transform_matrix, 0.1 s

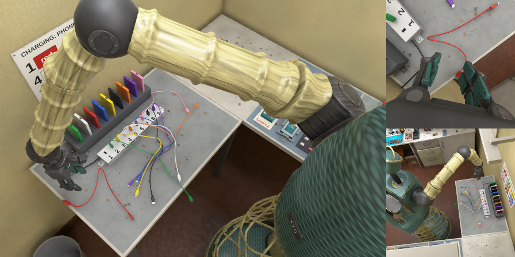R 759 -352 125, -13 2 -99, 27 96 -2, 52. Camera 506 108 1117, -17 -51 -84, -98 20 7
matrix: -0.954 0.272 -0.127 0.759 0.271 0.962 0.020 -0.352 0.128 -0.015 -0.992 0.125; gripper: 0.052

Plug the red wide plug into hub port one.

matrix: -0.888 0.454 -0.075 0.781 0.453 0.891 0.030 -0.324 0.081 -0.008 -0.997 0.109
